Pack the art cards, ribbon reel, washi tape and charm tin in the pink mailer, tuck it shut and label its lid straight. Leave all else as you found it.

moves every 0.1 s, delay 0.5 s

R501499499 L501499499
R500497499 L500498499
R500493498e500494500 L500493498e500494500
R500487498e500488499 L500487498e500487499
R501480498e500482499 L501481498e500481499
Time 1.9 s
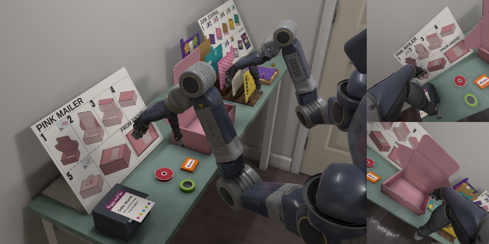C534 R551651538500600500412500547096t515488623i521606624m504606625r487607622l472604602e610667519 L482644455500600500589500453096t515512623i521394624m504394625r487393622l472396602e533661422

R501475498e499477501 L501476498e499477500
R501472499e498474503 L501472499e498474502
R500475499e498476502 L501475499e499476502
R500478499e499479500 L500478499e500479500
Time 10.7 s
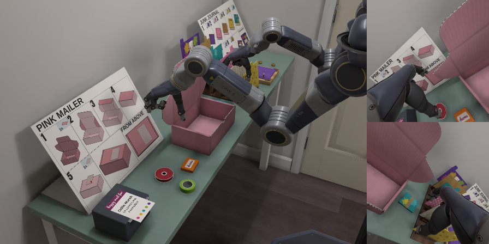C534 R549665577506599511416499553079t515500624i524594626m506594625r490540566l479539560e639647571 L484658496498600500587501451096t515511623i524395624m506395625r490460566l479461560e569649467

R498508503e500500499 L500528488
L501517495
L501508499
R501499500 L501503500
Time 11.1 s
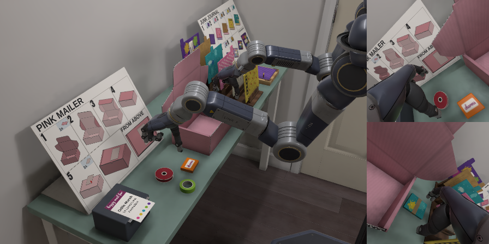C534 R541683580507599512418499558079t515500624i524594626m506594625r490540566l479539560e636649568 L481676482499600500587501451096t515511623i524395624m506395625r490460566l479461560e574655458

L501500500
hold
hold
hold
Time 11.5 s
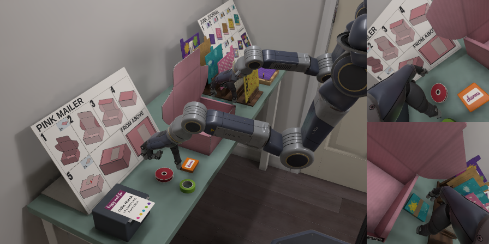C534 R541685581507599512418498558079t515500624i524594626m506594625r490540566l479539560e636649568 L481685479498600500587502452096t515511623i524395624m506395625r490460566l479461560e577656455

hold
R502499499 L501498500
hold
hold
R501499500
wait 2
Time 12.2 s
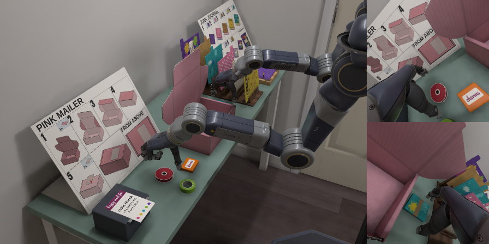C534 R541685581507599512418498558079t515500624i524594626m506594625r490540566l479539560e637649568 L481685479498600500587502452096t515511623i524395624m506395625r490460566l479461560e577657455

hold
R500500500
R499503500
R497507501
R494513503
R492518505
R493519504
R496518503
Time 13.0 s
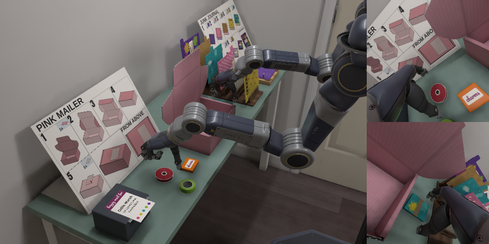C534 R541685581507599512418498558079t515500624i524594626m506594625r490540566l479539560e636649568 L481685479498600500587502452096t515511623i524395624m506395625r490460566l479461560e577657455

R499513501
R500508500
R500504499
R501501499
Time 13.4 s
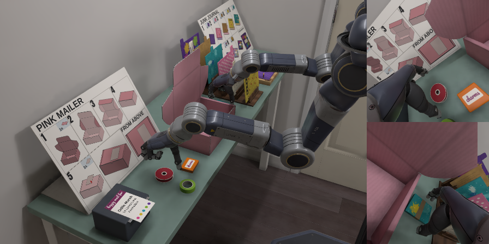C534 R538692582507599512418499558079t515500624i524594626m506594625r490540566l479539560e634649567 L481685479498600500587502452096t515511623i524395624m506395625r490460566l479461560e577657455

hold
hold
hold
hold
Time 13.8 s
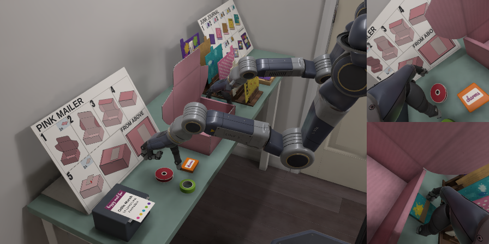C534 R537697583507599512418499558079t515500624i524594626m506594625r490540566l479539560e634649566 L481685479498600500587502452096t515511623i524395624m506395625r490460566l479461560e577657455

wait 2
Rt500505500i500496500m501495500
hold
Ri500496500m500495500
Rt500504500i500496500m500495500
Rt500504500i500496500m500495500
Rt500504500i500496500m500495500
Rt500504500i500496500m500495500
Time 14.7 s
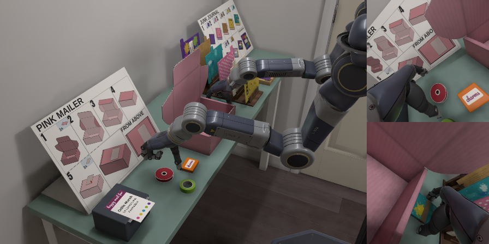C534 R537698583507599512418498558075t515502624i524592626m506591625r490540566l479539560e634650566 L481685479498600500587502452096t515511623i524395624m506395625r490460566l479461560e577657455

Rt500504500i500496500m500499500
Rt500499500i500495500
Rt500501500i500499500m500499500
Rt500509500i500497500m500494499r500500499l500500499
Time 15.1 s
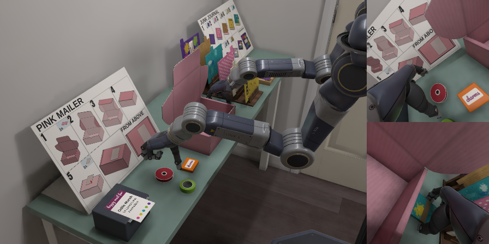C534 R537698583507599512418498558065t515507624i524587626m506585625r490540566l479539560e634650566 L481685479498600500587502452096t515511623i524395624m506395625r490460566l479461560e577657455

Rt501519499i499494500m500491499r500500497l500500497
Rt501523498i499491499m500490498l501500497
Rt501521498r500500497
Rt501521498i499489499m499488498r500500497l501501498
Rl501500498
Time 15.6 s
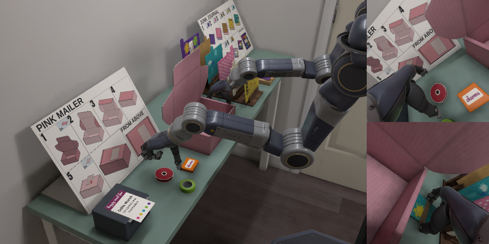C534 R537698583507599512418498558062t515507624i524584626m506583625r490540566l479539559e634650566 L481685479498600500587502452096t515511623i524395624m506395625r490460566l479461560e577657455

Rr500500497l500500498
Rm500489498r500500497l500500498
hold
Rt501522497i500490499r500501497l500501498
hold
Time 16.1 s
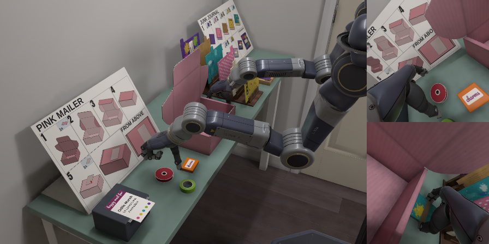C534 R537698583507599512418498558059t515509625i523583625m506583625r491540561l479540555e634650566 L481685479498600500587502452096t515511623i524395624m506395625r490460566l479461560e577657455

hold
Rr499501499l500501499
hold
hold
Rr500501499l500501499
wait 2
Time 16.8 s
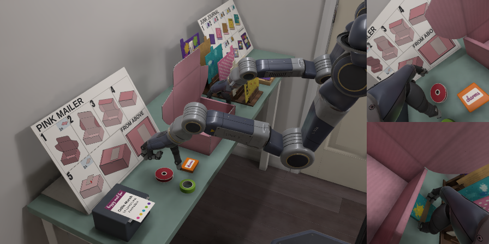C534 R537698583507599512418498558059t515509624i524583625m506583625r490542556l478542551e634650566 L481685479498600500587502452096t515511623i524395624m506395625r490460566l479461560e577657455

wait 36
R501494499
R501487499e499497505
R503479498e499496507
R507472496e501496506
R513466490501498499500e504498504
R517463485501496498500e505499504
R509464484501496499500e496495506
